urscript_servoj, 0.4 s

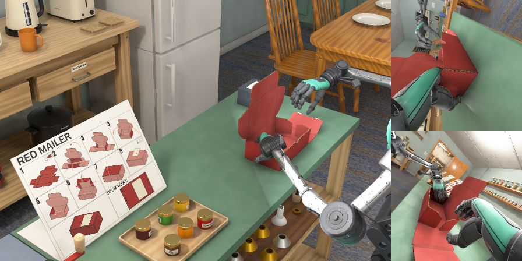R joints 29 52 -20 95 120 -58 -69, 514 -183 917, 20 55 -81, 28 76 59, 53, tips 17 15 124, 21 83 125, 4 83 125, -12 84 121, -28 86 109. L joints 32 39 -32 103 70 -51 -75, 547 100 837, 59 -12 -80, 3 99 -12, 5, tips 12 -37 123, 21 -56 123, 5 -58 124, -13 -60 121, -27 -62 109. Torso joints 233. Base. Camera -75 1454 1805, 47 -72 -50, -83 -55 1
servoj([0.5078, 0.9105, -0.3577, 1.6580, 2.0953, -1.0209, -1.2064]) # right
rq_move(113) # right
set_thumb([0.017, 0.015, 0.124]) # right
set_index([0.021, 0.083, 0.125]) # right
set_middle([0.004, 0.083, 0.125]) # right
set_ring([-0.012, 0.084, 0.121]) # right
set_little([-0.028, 0.086, 0.109]) # right
servoj([0.5499, 0.6761, -0.5607, 1.8018, 1.2212, -0.8828, -1.3120]) # left
rq_move(242) # left
set_thumb([0.012, -0.037, 0.123]) # left
set_index([0.021, -0.056, 0.123]) # left
set_middle([0.005, -0.058, 0.124]) # left
set_ring([-0.013, -0.060, 0.121]) # left
set_little([-0.027, -0.062, 0.109]) # left
set_torso([0.233])
set_base([0.000, 0.000, 0.0000])

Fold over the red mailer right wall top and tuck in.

servoj([0.4823, 0.9336, -0.3087, 1.6189, 2.1380, -1.0759, -1.2498]) # right
rq_move(135) # right
set_thumb([0.015, 0.018, 0.124]) # right
set_index([0.021, 0.078, 0.125]) # right
set_middle([0.004, 0.078, 0.125]) # right
set_ring([-0.012, 0.079, 0.121]) # right
set_little([-0.028, 0.081, 0.109]) # right
servoj([0.5434, 0.6666, -0.5729, 1.7737, 1.2162, -0.8711, -1.3373]) # left
rq_move(254) # left
set_thumb([0.016, -0.052, 0.118]) # left
set_index([0.021, -0.053, 0.122]) # left
set_middle([0.005, -0.056, 0.123]) # left
set_ring([-0.012, -0.058, 0.120]) # left
set_base([0.000, 0.000, 0.0002])
